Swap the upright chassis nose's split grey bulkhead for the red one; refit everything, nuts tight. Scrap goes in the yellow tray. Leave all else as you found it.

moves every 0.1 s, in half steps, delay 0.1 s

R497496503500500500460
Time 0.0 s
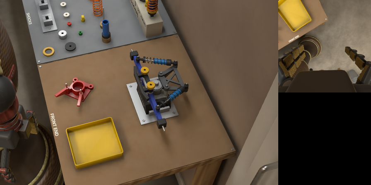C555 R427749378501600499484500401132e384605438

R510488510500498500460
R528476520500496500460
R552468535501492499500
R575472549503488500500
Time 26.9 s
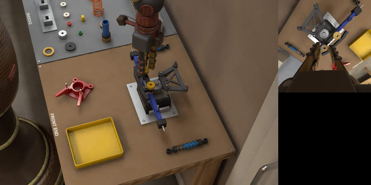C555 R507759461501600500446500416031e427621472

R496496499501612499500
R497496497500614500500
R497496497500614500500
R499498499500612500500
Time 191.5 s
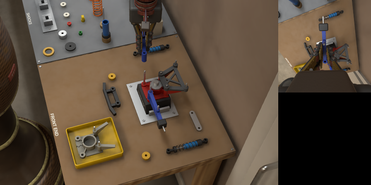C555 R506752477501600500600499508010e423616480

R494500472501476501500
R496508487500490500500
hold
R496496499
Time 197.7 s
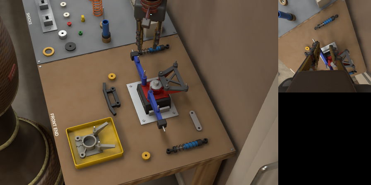C555 R510759489499600500598501479033e430623486

R514530554500574497500
R514536554501572499500
R511546551501572499500
R511554545500570500500
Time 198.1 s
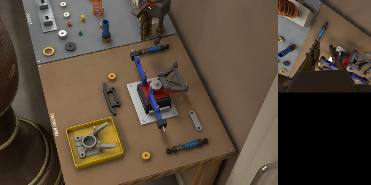C555 R514767501500600500573500431033e434629492

R507558533500560500500
R506556520501546499500
R500542508501528499500
R497524503501514499500
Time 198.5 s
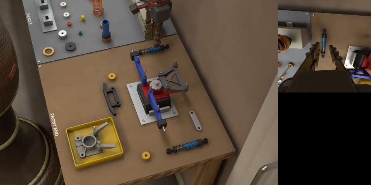C555 R516779509500600500536500407033e440638497

R497508500500506497500
hold
hold
hold
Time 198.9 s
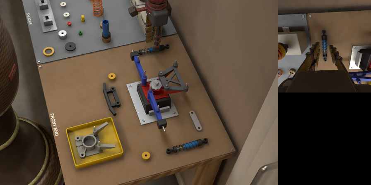C555 R516783510501600500530500405033e441640497

R499512499
R499528499
R499534499
R499526499500500500480
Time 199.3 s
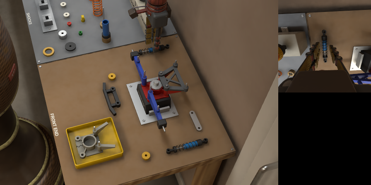C555 R516786510501600500530500405033e443642498

R497512497
R496502499
hold
hold
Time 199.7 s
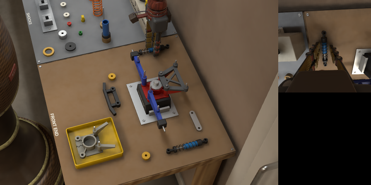C555 R517790510500600500530500405032e444645498

hold
hold
hold
R497498497501500499491
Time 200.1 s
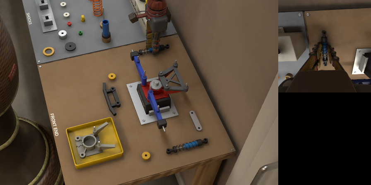C555 R517790510501600500530500405019e444645498

hold
hold
hold
R497474497500502500500
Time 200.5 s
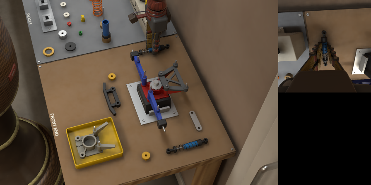C555 R517790510501600500530500405019e444645498

R499446493497504500500
R501416479494512497500
R500404463492522497500
R501404445487528499500
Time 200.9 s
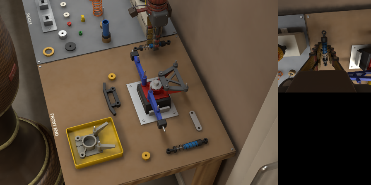C555 R517781508502600498526498403019e440639497

R504414431484530499500
R507426417483532500500
R507436411484532501500
R505454412487526501500
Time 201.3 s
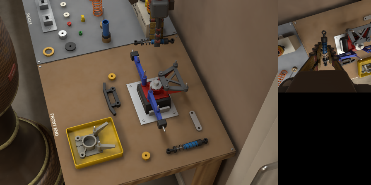C555 R518763494502599489504488401019e435629492

R505470421490520501500
R501490442492512500500
R500506466496506499500
R499508484
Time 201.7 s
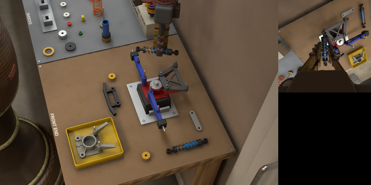C555 R519757478498598482489482402019e434627487

hold
R497496497
hold
hold
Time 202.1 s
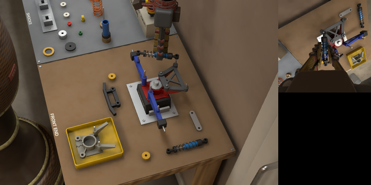C555 R519758477499598481488481403019e435628486

hold
R499500499500502500500
R497504500
R497508500499502501500
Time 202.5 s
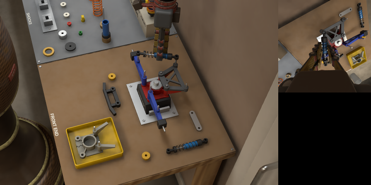C555 R519759476498598481487481403019e435628486

R496508499
R497508497
R497506497
R497508497
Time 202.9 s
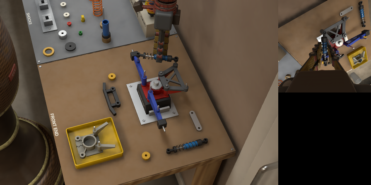C555 R519761477498598480487480403019e436630486

R496508499
R496508499
R499508499
R499508499
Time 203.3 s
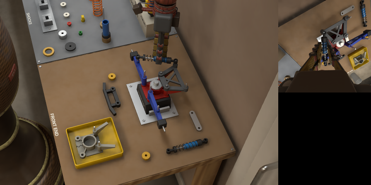C555 R519764477498598480487480403019e437631486

R497508497
R496508499
R496504499
hold
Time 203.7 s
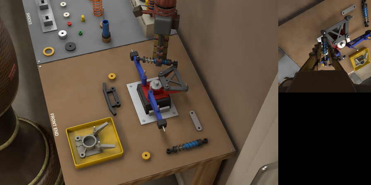C555 R519766477498598480487480403019e438632486

hold
hold
R499498499501500501514
hold
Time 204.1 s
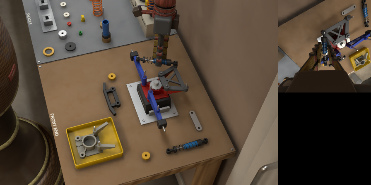C555 R519766477498598480487480403019e438632487

hold
hold
R499494499
hold
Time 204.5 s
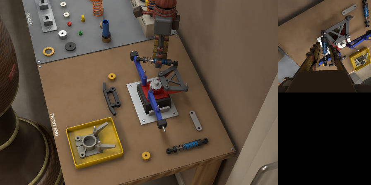C555 R519767477497598481487481403033e438633486

hold
hold
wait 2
R497474503
R499454504
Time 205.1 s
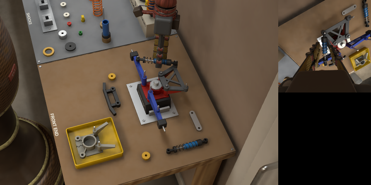C555 R519766477497598481487481403033e438633486

R503446500
R504458484
R517470449503494500500
R528482418506490500500
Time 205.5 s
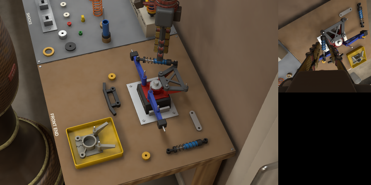C555 R520757476498598481487481403033e436628486

R532494399507486499500
R534500395507484499500
R531508395508482500500
R531510398508480500500
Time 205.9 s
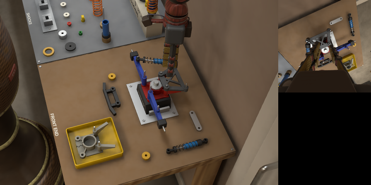C555 R527756457499599485497485401033e438631475

R531518398508480500500
R531524398510480499500
R529532400510480499500
R529540402507480499500
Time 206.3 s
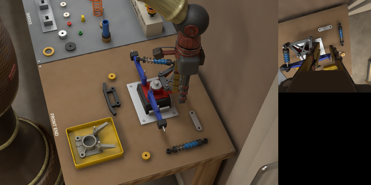C555 R534760435500600493511493401033e444641461

R525552412506480500500
R522562424506484500500
R515566445504488499500
R508562466501492499500
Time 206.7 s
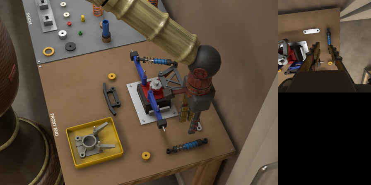C555 R541771416500600499525499403033e450658448

R503546486501494499500
R500528497
R499510501
hold
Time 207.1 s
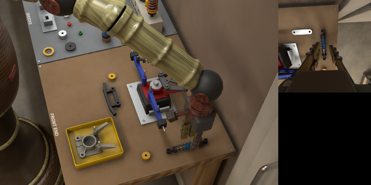C555 R542782410500600501530501404033e452669444

hold
hold
hold
R496496504
R496496507
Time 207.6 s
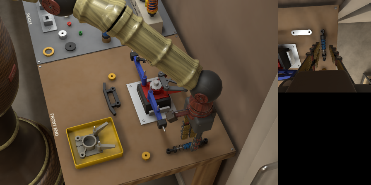C555 R543783410500600500529500404033e452669444

hold
hold
hold
R500510503
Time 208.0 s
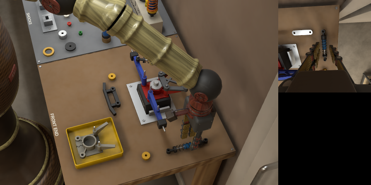C555 R542783411500600500529500404033e452669445

R501522507500498500500
R500530508
R500526503499500499481
R497516500
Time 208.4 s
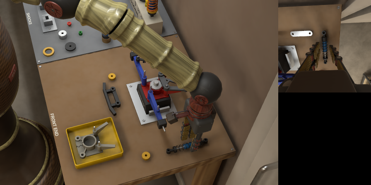C555 R543787412500600501530500405033e453672445

R496504501500500500500
hold
hold
hold
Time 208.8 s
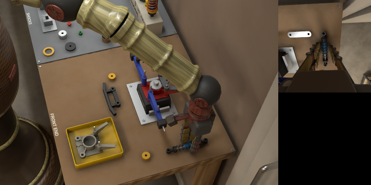C555 R543790412500600500530500405030e454674445

hold
hold
hold
R497472503500498500491
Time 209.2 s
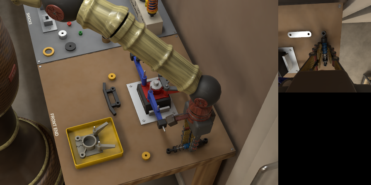C555 R543790412500600500530500405019e454674445

R494444506503494500500
R492414517506486500500
R482404530510478504500
R478402548511472506500
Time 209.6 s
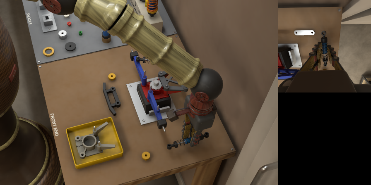C555 R543781413500600502535502406019e452667445

R472412562514468508500
R465424575513466510500
R463436582513468510500
R461456582511472508500
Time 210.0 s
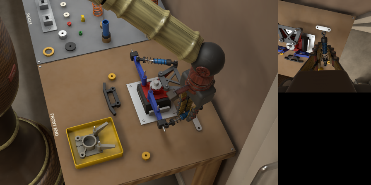C555 R537762425494599510554511417019e448653450

R465476575509480508500
R475496554506488506500
R486510531503492503500
R490512513
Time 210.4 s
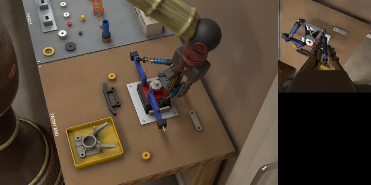C555 R531756440488598514566518427019e446645456

hold
hold
hold
hold
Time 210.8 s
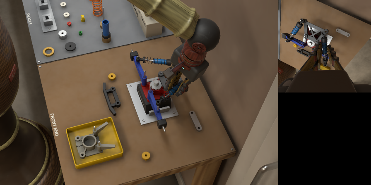C555 R530758442487598514567519428019e446645457

hold
hold
R496496499
hold
hold
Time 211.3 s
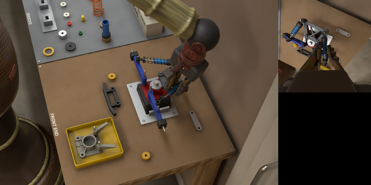C555 R530758442487598514567519428019e446645457

hold
R500498500
R501502501
R501506501
R499508501
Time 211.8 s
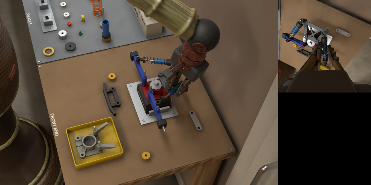C555 R530759442487598514567519428019e447646457

R497510500
R497508500
R497508500
R497508500
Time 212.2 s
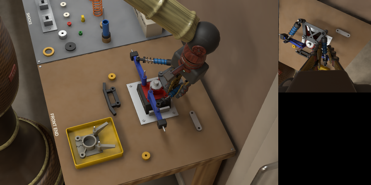C555 R531761442487598514567519428019e447647457

R496508501
R497506500
R497508500
R497508500
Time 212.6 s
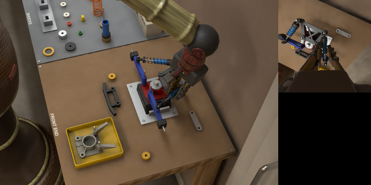C555 R530764442487598514567519428019e448648457

R497508500
hold
hold
hold
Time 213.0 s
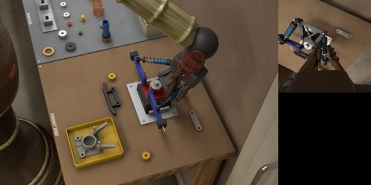C555 R531766442487598514567519428019e448650457

hold
R497498500500500500514
hold
hold
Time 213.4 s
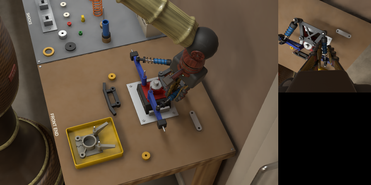C555 R531766442487598514567519428019e448650457

hold
hold
R497496500
hold
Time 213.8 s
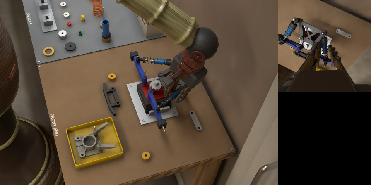C555 R531766442487598514567519428031e448650456

hold
hold
hold
R500474497
R506454494500498500496
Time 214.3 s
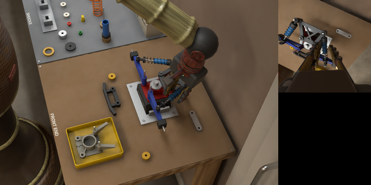C555 R530766442487598514567519428033e448650456

R517446489497486497500
R525458486496468496500
R541478484496448493500
R549500484494434489500
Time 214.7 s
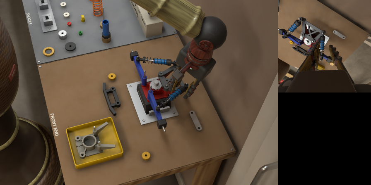C555 R535756439487599510578516440030e448648457

R545518486494426486500
R538524487494424486500
R530532490497426486500
R524544493500428486500
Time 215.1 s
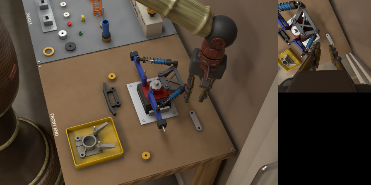C555 R545761436493600501599507489029e452655458

R514564494501438487500
R507580496501454490500
R501582499500476494500
R500572500500492497500
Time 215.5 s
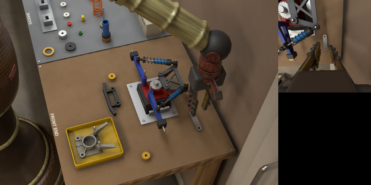C555 R549775435500600500596500529029e454662458

R496550501
R494530500
R496510499
hold
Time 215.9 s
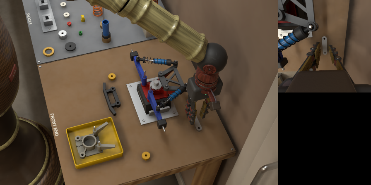C555 R549786435500600500595500530029e456669457

R497496500
hold
R497498500
R499506501
R499516501
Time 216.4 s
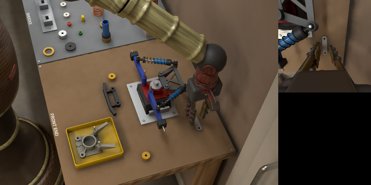C555 R549786435500600500595500530029e456670457

R499520501
R497516500501500499483
R497506500
R494500500
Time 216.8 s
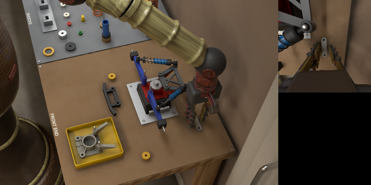C555 R549790435501600500595499530029e457673457

hold
R497496500
hold
hold
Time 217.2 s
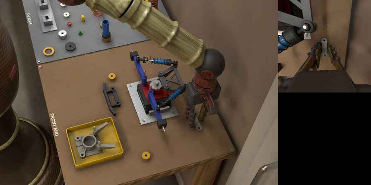C555 R549791435501600501595499530022e457673457

hold
hold
R497472500
R497444500500500500492
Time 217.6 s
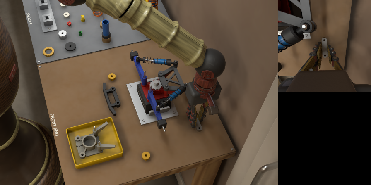C555 R549791435501600501595499530017e457673457

R497410500
R493398501
R487390504
R475392511
